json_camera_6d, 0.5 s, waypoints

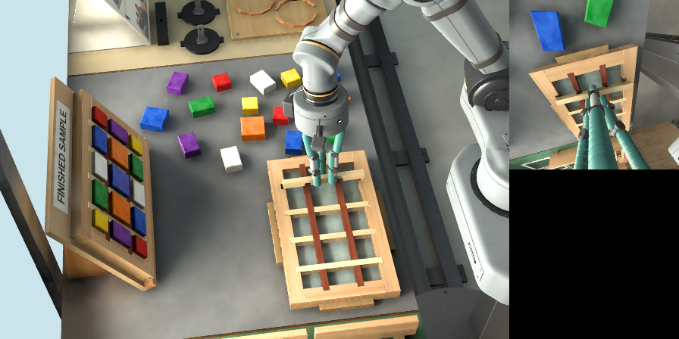R 137 12 1614, 8 74 67, 81 -45 39, 19. Base. Camera 1351, -2 -60 -80
{"arm": {"position": [0.137, 0.012, 1.614], "rotation": [-0.587, -0.505, 0.633, 0.805, -0.446, 0.391], "gripper": 0.019}, "base": [0.000, 0.000, 0.000]}

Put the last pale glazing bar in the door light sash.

{"arm": {"position": [0.133, 0.016, 1.620], "rotation": [-0.589, -0.511, 0.626, 0.806, -0.432, 0.405], "gripper": 0.010}, "base": [0.000, 0.000, 0.000]}
